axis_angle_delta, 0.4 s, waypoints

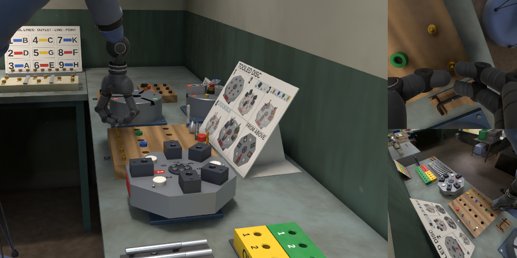R 509 -336 871, -2 3 -100, -60 80 4, 3, tips 0 -14 159, 15 12 160, -15 12 160. Camera -166 -1609 1356, 59 74 -33, 79 -61 3

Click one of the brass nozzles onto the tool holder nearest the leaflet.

position: 0.0 -0.1 -0.3; rotation: 0.02 -0.38 -0.92 0.3; gripper: 0.3; thumb: 0.0 0.0 0.0; index: 0.0 0.0 0.0; middle: 0.0 0.0 0.0
